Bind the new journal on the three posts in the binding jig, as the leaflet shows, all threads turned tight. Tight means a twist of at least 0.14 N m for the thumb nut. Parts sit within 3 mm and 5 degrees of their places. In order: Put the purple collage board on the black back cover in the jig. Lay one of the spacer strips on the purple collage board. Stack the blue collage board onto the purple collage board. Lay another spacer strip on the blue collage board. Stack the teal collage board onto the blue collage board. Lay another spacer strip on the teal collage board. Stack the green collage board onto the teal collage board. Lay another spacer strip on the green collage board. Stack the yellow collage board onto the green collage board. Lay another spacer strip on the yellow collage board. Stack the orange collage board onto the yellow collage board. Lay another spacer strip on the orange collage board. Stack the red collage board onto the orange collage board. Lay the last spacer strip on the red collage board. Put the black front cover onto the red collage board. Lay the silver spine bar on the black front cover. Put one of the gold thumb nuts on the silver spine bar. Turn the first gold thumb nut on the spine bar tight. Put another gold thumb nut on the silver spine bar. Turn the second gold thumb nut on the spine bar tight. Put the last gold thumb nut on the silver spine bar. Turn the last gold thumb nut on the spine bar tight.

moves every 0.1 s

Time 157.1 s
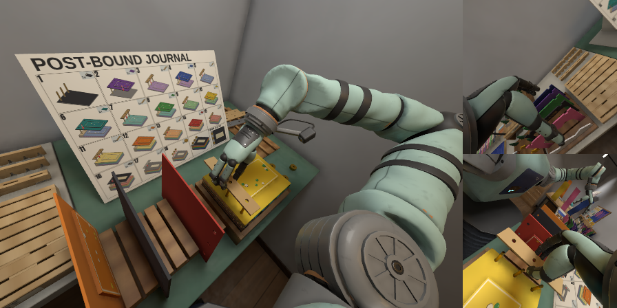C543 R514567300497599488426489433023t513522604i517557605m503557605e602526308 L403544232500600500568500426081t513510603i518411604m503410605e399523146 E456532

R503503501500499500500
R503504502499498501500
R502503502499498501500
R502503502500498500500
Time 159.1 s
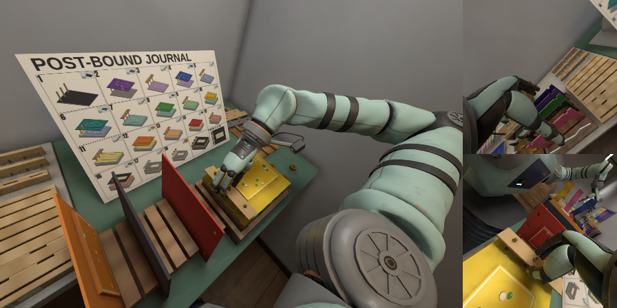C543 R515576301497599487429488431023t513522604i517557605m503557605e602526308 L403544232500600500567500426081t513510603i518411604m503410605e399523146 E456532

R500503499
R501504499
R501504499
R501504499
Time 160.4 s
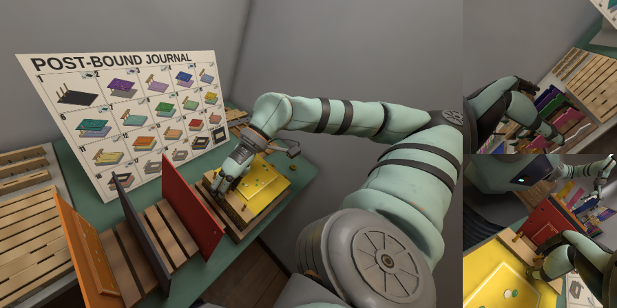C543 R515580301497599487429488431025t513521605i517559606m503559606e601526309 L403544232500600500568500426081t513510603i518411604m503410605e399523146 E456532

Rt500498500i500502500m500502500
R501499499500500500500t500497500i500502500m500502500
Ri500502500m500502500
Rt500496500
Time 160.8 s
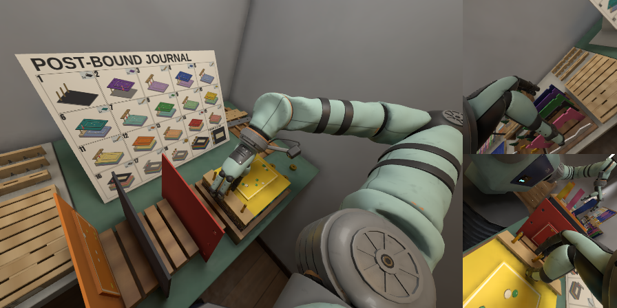C543 R515580301496599487429488430029t513519605i517561606m503561606e601526309 L403544232500600500568500426081t513510603i518411604m503410605e399523146 E456532

hold
hold
Rt500497500
R500497500
R500493500
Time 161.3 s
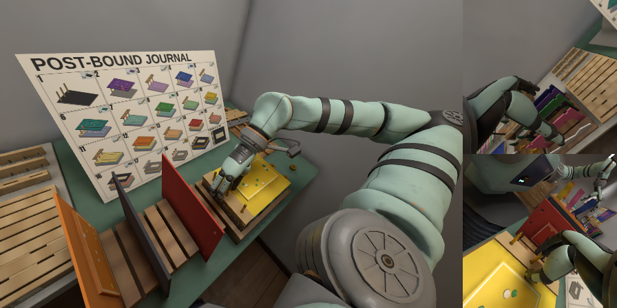C543 R515579301496599487429488430032t513516604i517562606m503561606e601526309 L403544232500600500567500426081t513510603i518411604m503410605e399523146 E456532

R501486499t500499500e501503500
R501481499t500501500
R501479499
R501481499
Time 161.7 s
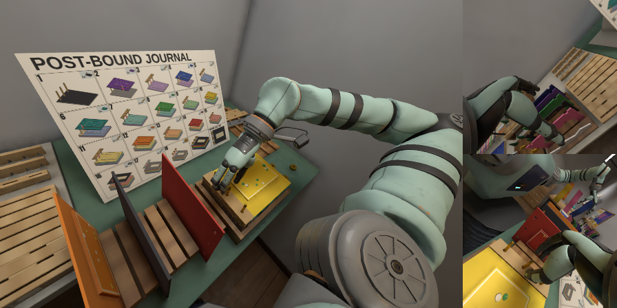C543 R516571301496599487429488430032t513517604i517562606m503561606e602526308 L403544232500600500567500426081t513510603i518411604m503410605e399523146 E456532

R500488499
hold
Ri501499500
hold
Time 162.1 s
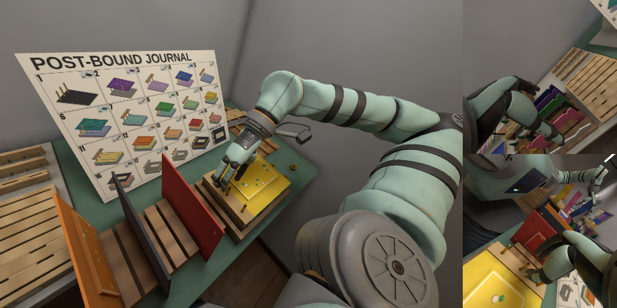C543 R515570301496599487429488430032t513517604i518561606m503561606e602526308 L403544232500600500567500426081t513510603i518411604m503410605e399523146 E456532

R499495498t499503500i500495500m500496500
R490482493499500497500t499505500i500493500m500494500
R480470486498499495500
R470468479497499495500t500504500m500496499
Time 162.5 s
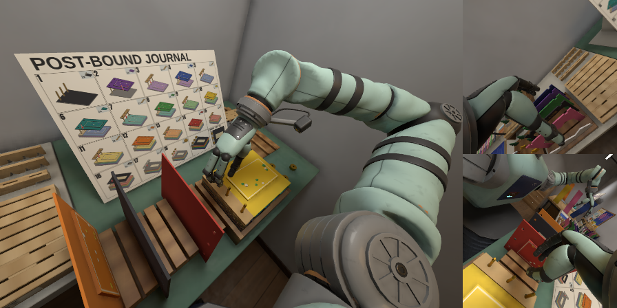C543 R509561297501599485429491430021t512521604i518555606m503556606e597525313 L403544232500600500568500426081t513510603i518411604m503410605e399523146 E456532

R462472475497500496500t500501500i500498499m500499499
R458478472497500496500t501506499i500495499m500497499e450482527
R456484470497499497500t500502500i500500499m500499500e446479522
R455491469498499497500t500504499i500498499
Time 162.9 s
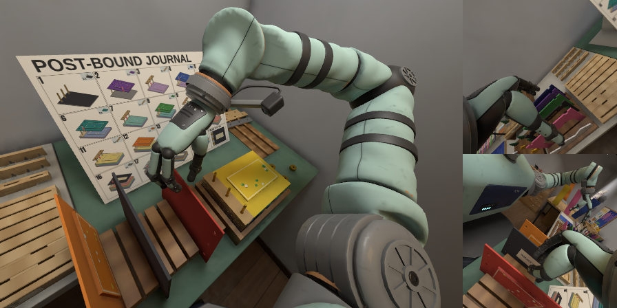C543 R490553286509598482430493429015t513525604i518552605m503554605e576517324 L403544232500600500568500426081t513510603i518411604m503410605e399523146 E456531

R455497469498500498500t500500501i500502500
R455500470498500498500i500502501
R458504471498500498500
R465507475
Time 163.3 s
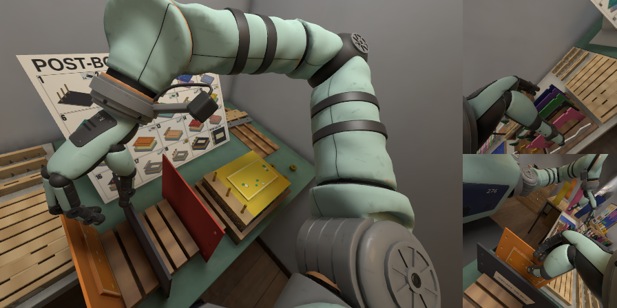C543 R472554273514597479430495429016t513525605i518554605m503554605e550512328 L403544232500600500568500426081t513510603i518411604m503410605e399523146 E456532

R475507482
R488504491
R497501497
hold
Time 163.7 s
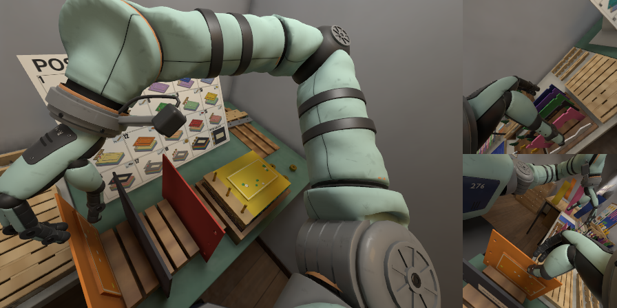C543 R466556270513597479430494429016t513525605i518554606m503554605e542512328 L403544232500600500568500426081t513510603i518411604m503410605e399523146 E456532

hold
hold
hold
R502499500
hold
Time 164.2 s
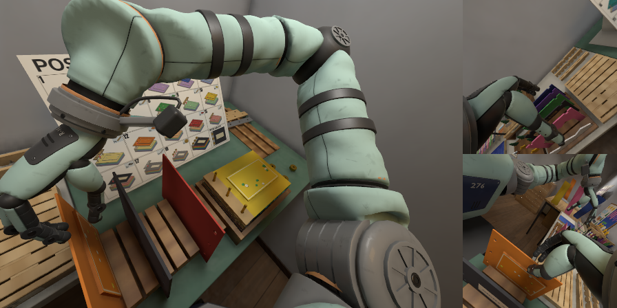C543 R467556270512597479430494429016t513525605i518554606m503554605e542512328 L403544232500600500568500426081t513510603i518411604m503410605e399523146 E456532

hold
R500499499500500499500
R494502494503500496500
R489505489506500493500
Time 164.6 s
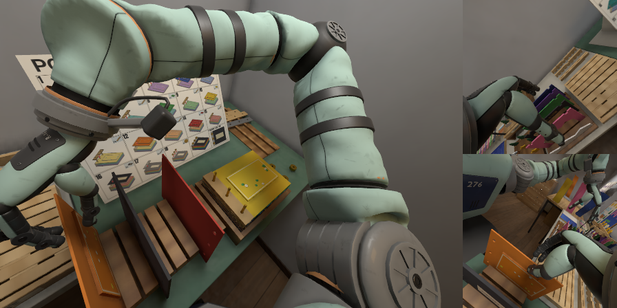C543 R465557268517597482429499429016t513525605i518554606m503554605e539511327 L403544232500600500568500426081t513510603i518411604m503410605e399523146 E456532

R492506491505500495500
R498507496
R502509500
R503511501
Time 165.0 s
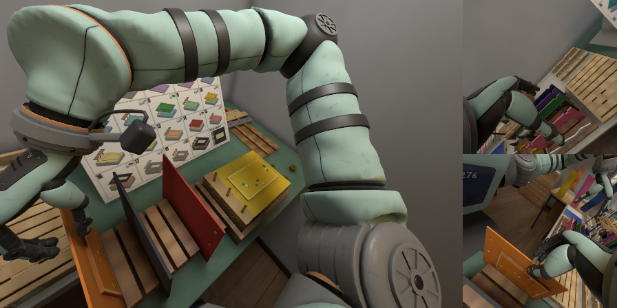C543 R463562267520597485430503429016t513525605i518554606m503554605e534510326 L403544232500600500568500426081t513510603i518411604m503410605e399523146 E456532

R503511501
R502509500
R501505500
hold
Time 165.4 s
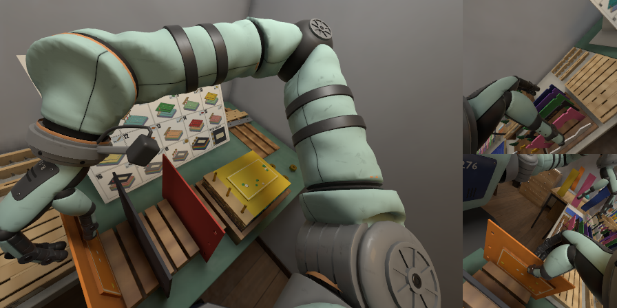C543 R464565267520597485429503429016t513525605i518554606m503554605e533512327 L403544232500600500568500426081t513510603i518411604m503410605e399523146 E456532

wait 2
Rt500507500i500494500m500496501
hold
Rt500507499i500494499m500495500
Rt500507499i500494499m500494499
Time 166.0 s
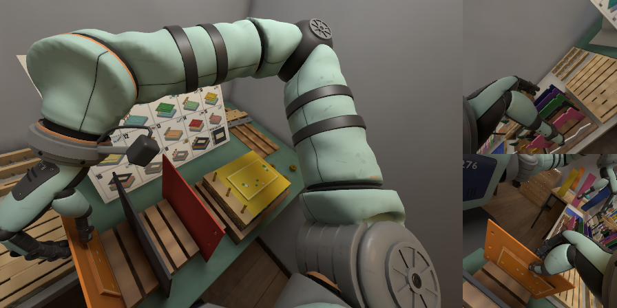C543 R464565267520597485430503429006t513531605i518549605m503550606e533512327 L403544232500600500568500426081t513510603i518411604m503410605e399523146 E456532

Rt500506500i500495500m500494500
Rm500495500
Rt500501500i500499500m500499500
Rt501510495i499494497m501498498
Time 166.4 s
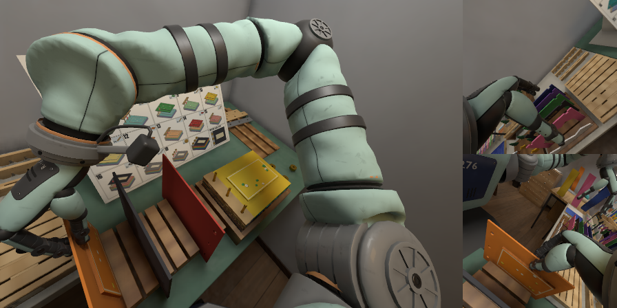C543 R464565267519597485429503429000t513533606i518546606m503546606e533511327 L403544232500600500568500426081t513510603i518411604m503410605e399523146 E456532

Rt502520490i499489494m501495496
Rt503525487i499485492m501492495
Rt503523489i499485493
Rt504522489
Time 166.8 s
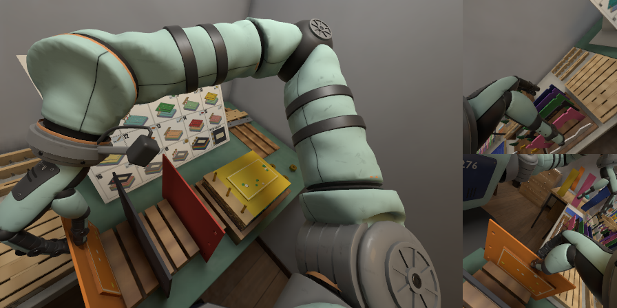C543 R464565267520597485429503429000t512536604i514545604m504545605e533512327 L403544232500600500568500426081t513510603i518411604m503410605e399523146 E456532

Ri503488495
Rt506522489i503489495
hold
hold
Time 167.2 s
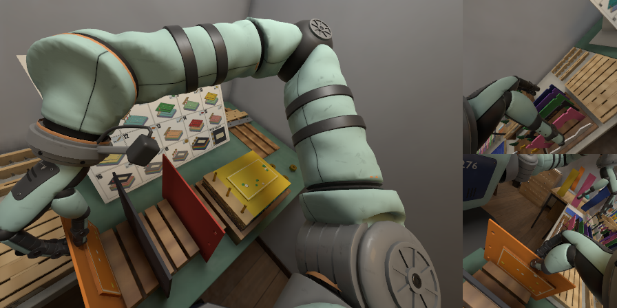C543 R464565267519597485430503429000t514536604i518546605m504545605e533512327 L403544232500600500568500426081t513510603i518411604m503410605e399523146 E456532

hold
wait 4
R501484499
R500468498
R500455498
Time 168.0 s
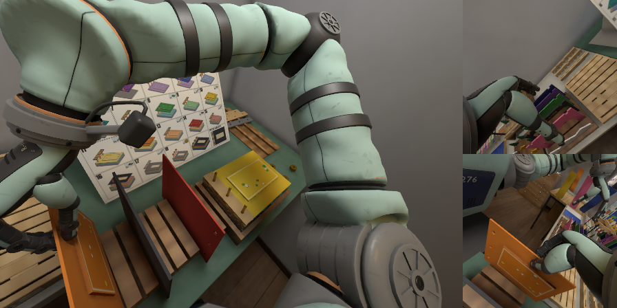C543 R463556267519597485429503429000t514536604i518546605m504545605e534509326 L403544232500600500568500426081t513510603i518411604m503410605e399523146 E456531

R500447498
R499444498500500499500e501479487
R499445498500501498500
R502448501500505494500
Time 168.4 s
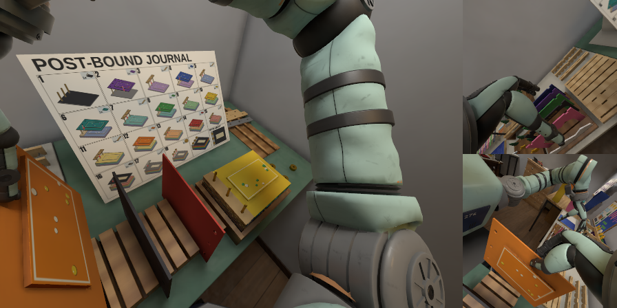C543 R463532267522596485428505430000t515536604i518547605m504545605e535500320 L403544232500600500568500426081t513510603i518411604m503410605e399523146 E456532

R506452505499510489500
R511462509499512486500
R515472513499512485500
R518481516499512485500
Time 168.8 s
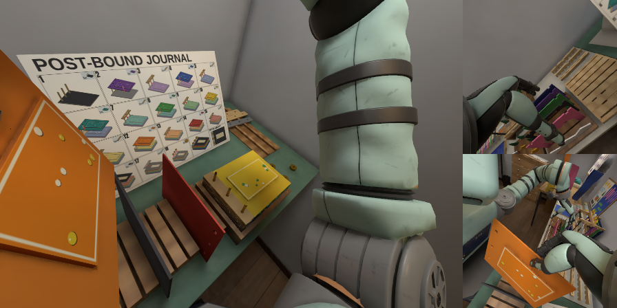C543 R468517271538590478420520444000t515536604i518547605m504545604e536494316 L403544232500600500568500426081t513510603i518411604m503410605e399523146 E456532

R521489519499512485500
R523496522499513485500
R524500523499513485500
R525505524500512485500
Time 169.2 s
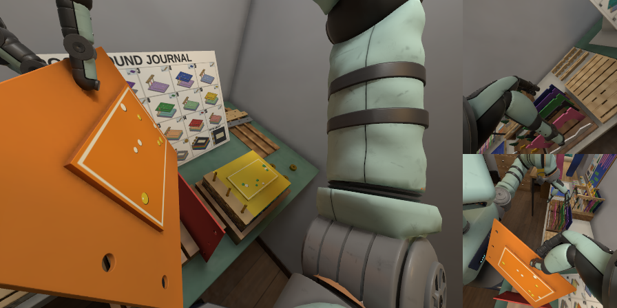C543 R478516280551579467416537459000t515536604i518547605m504545604e543494316 L403544232500600500567500426081t513510603i518411604m503410605e399523146 E456532

R526509525500512485500
R527512527499512485500
R527515528499512485500
R528519529500512485500
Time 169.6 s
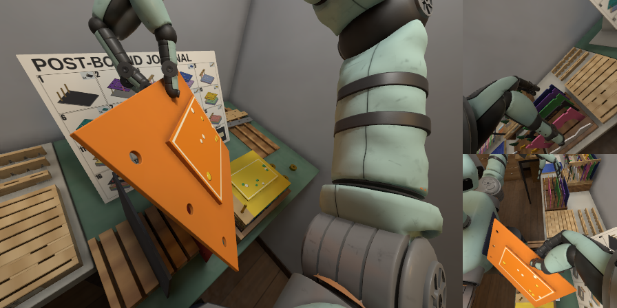C543 R490521292560566455420555474000t515536604i518547605m504545604e552497319 L403544232500600500567500426081t513510603i518411604m503410605e399523146 E456532

R528521529500511485500e519510505
R529524530500511485500e519510504
R529526530500512485500
R529528530500512485500
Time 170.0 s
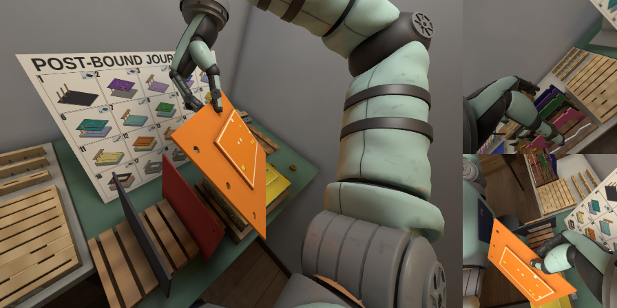C543 R502531304563551442431571487000t515536604i518547605m504545604e562503321 L403544232500600500567500426081t513510603i518411604m503410605e399523146 E456532

R529530531500512485500
R529532531500511485500
R529534531500511485500
R528534530500512485500
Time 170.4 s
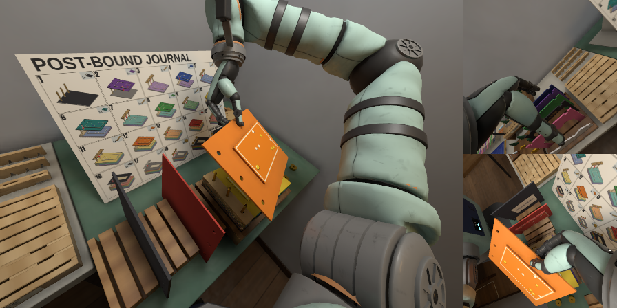C543 R514545317561536430447585497000t515536604i518547605m504545604e569509323 L403544232500600500567500426081t513510603i518411604m503410605e399523146 E456532

R527535529500512485500
R527535529499511485500
R525534527500511486500e496507505
R522532524500511486500e494508506
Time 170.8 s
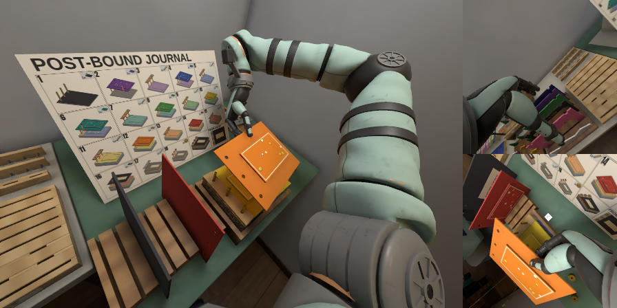C543 R524559330553522418466594504000t515536604i518547605m504545604e571514325 L403544232500600500567500426081t513510603i518411604m503410605e399523146 E456532

R519528520500510486500e494512507
R514520513500508489500
R509513507500505492500
R504505502501502496500
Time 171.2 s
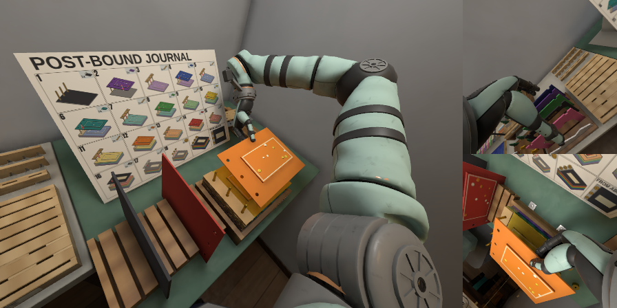C544 R529567335546514412481598505000t515536604i518547605m504545604e569517327 L403544232500600500567500426081t513510603i518411604m503410605e399523145 E456532

hold
hold
R501499499
R500500499499500499500
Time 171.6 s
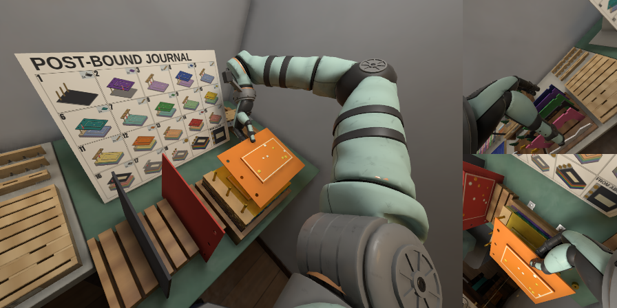C543 R529567335546514412481598506000t515536604i518547605m504545604e569518327 L403544232500600500567500426081t513510603i518411604m503410605e399523146 E456532

R497502495495501499500
R493504490491502498500
R490503488493502498500
R490501489496501499500
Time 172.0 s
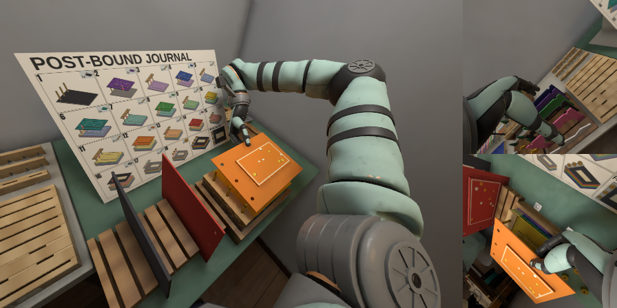C544 R526568331545504411484599497000t515536604i518547605m504545604e566519328 L403544232500600500567500426081t513510603i518411604m503410605e399523145 E456532

R493500491
R496501494
R499503497
R500504498
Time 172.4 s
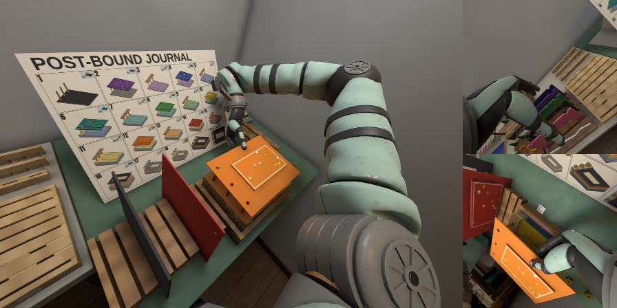C543 R524570329545503411484599496000t515536604i518547605m504545604e565520329 L403544232500600500567500426081t513510603i518411604m503410605e399523146 E456532

R501504499
R501504499
R500504499
R500504499
